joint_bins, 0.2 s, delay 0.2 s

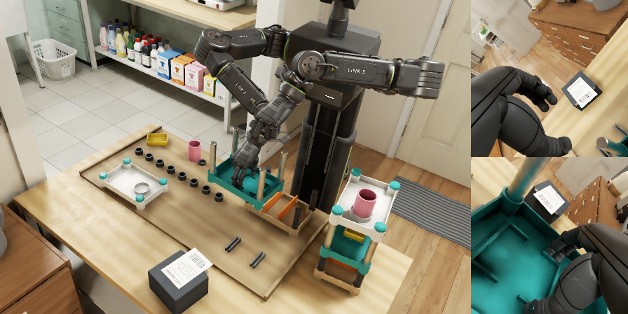R joints 102 17 -115 103 56 -69 101, 535 -4 1009, 1 0 -100, 100 -4 1, 58, tips 13 4 104, 20 75 105, 5 75 105, -8 34 48, -18 34 44. L joints 119 30 -103 86 90 -66 43, 607 85 1235, 0 0 -100, -97 26 0, 40, tips 13 -13 104, 20 -65 105, 5 -66 106, -9 -34 56, -18 -33 50. Torso joints 789. Base. Camera 1333 476 1796, -67 -44 -61, -58 81 6

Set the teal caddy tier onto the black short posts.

133 108 126 131 134 123 147 138 128 128 128 128 128 128 128 128 128 128 128 128 128 128 128 128 128 128 128 128 128 128 125 128 128 128 128 128 128 128 128 128 128 128 128 128 128 128 128 128 128 128
